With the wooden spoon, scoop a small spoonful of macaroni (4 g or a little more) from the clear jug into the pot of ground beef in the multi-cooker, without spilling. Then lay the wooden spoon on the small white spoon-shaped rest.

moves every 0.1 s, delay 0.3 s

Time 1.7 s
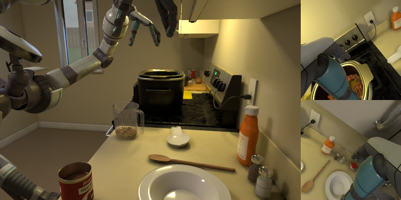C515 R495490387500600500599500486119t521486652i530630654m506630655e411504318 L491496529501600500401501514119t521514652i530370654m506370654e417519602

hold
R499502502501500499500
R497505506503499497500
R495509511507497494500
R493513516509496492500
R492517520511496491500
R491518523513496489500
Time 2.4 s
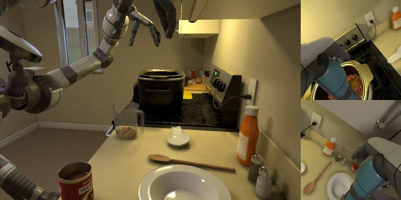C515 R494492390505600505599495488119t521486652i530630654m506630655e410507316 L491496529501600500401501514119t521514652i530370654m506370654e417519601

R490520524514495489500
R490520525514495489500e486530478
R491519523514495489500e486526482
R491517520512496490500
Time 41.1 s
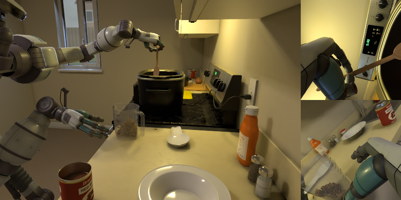C515 R449583449587539531533500406119t521486651i530629654m506630654e333637394 L512505583543559569410525535000t525456633i528432635m509445579e379513622

hold
hold
hold
hold
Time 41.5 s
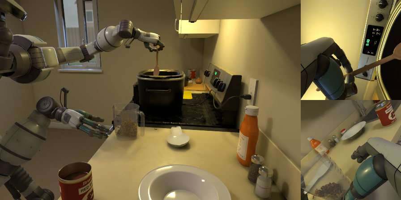C515 R449583449587539531533500406119t521486651i530629654m506630654e333637394 L512505583543559569410525535000t525456633i528432635m509445579e379513622

hold
Lt503484494
hold
hold
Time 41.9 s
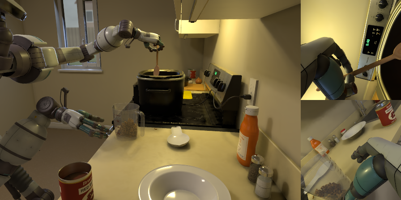C515 R449583449587539531533500406119t521486651i530629654m506630654e333637394 L512505583543559569410525535000t525456633i528432635m509445579e379513622

hold
hold
hold
hold
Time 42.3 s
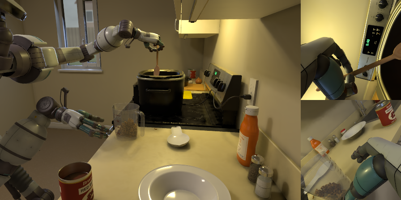C515 R449583449587539531533500406119t521486651i530629654m506630654e333637394 L512505583543559569410525535000t525456633i528432635m509445579e379513622

hold
hold
hold
hold
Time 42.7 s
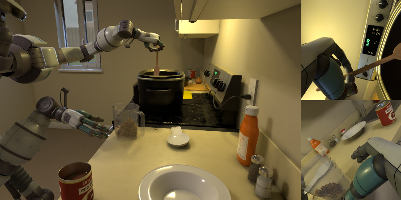C515 R449583449587539531533500406119t521486651i530629654m506630654e333637394 L512505583543559569410525535000t525456633i528432635m509445579e379513622

hold
hold
hold
hold
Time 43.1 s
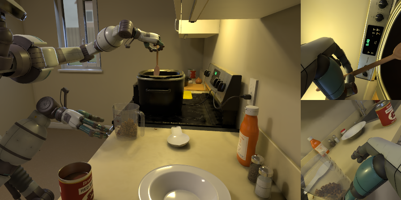C515 R449583449587539531533500406119t521486651i530629654m506630654e333637394 L512505583543559569410525535000t525456633i528432635m509445579e379513622

hold
hold
hold
hold
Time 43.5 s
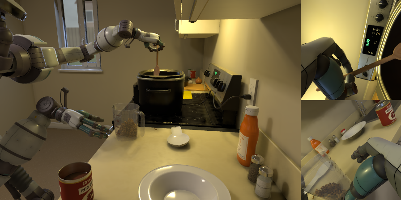C515 R449583449587539531533500406119t521486651i530629654m506630654e333637394 L512505583543559569410525535000t525456633i528432635m509445579e379513622

hold
hold
hold
hold
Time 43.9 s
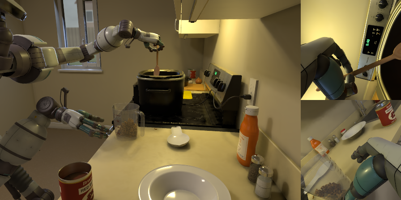C515 R449583449587539531533500406119t521486651i530629654m506630654e333637394 L512505583543559569410525535000t525456633i528432635m509445579e379513622

hold
hold
hold
hold
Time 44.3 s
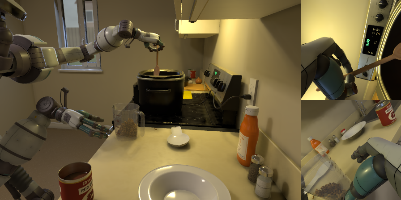C515 R449583449587539531533500406119t521486651i530629654m506630654e333637394 L512505583543559569410525535000t525456633i528432635m509445579e379513622

hold
hold
hold
hold
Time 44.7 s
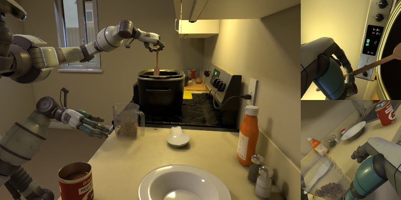C515 R449583449587539531533500406119t521486651i530629654m506630654e333637394 L512505583543559569410525535000t525456633i528432635m509445579e379513622

hold
hold
hold
hold
